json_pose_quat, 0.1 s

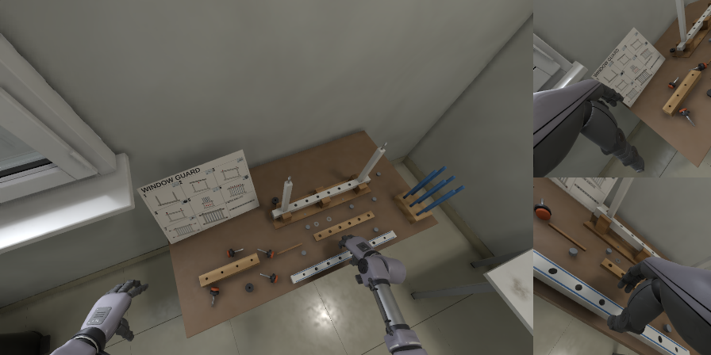R 395 -348 71, 0 0 -100, 96 27 0, 52, tips 15 13 124, 23 80 126, 5 81 125, -14 80 122, -35 81 110. L 271 336 315, 0 0 -100, -100 9 0, 96, tips 15 12 123, 26 -105 124, 5 -106 125, -16 -106 122, -40 -102 103. Base. Head -6 60. Camera 226 -7 1030, 50 -6 -87, -11 -99 0
{"right": {"position": [0.395, -0.348, 0.071], "rotation": [0.001, -0.603, -0.798, -0.002], "gripper": 0.052, "thumb": [0.015, 0.013, 0.124], "index": [0.023, 0.080, 0.126], "middle": [0.005, 0.081, 0.125], "ring": [-0.014, 0.080, 0.122], "little": [-0.035, 0.081, 0.110]}, "left": {"position": [0.271, 0.336, 0.315], "rotation": [0.001, -0.676, 0.737, -0.001], "gripper": 0.096, "thumb": [0.015, 0.012, 0.123], "index": [0.026, -0.105, 0.124], "middle": [0.005, -0.106, 0.125], "ring": [-0.016, -0.106, 0.122], "little": [-0.040, -0.102, 0.103]}, "base": [0.000, 0.000, 0.000], "head": [-0.111, 1.046]}

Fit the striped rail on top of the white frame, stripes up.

{"right": {"position": [0.395, -0.348, 0.049], "index": [0.024, 0.080, 0.126]}, "left": {"position": [0.271, 0.337, 0.315]}}
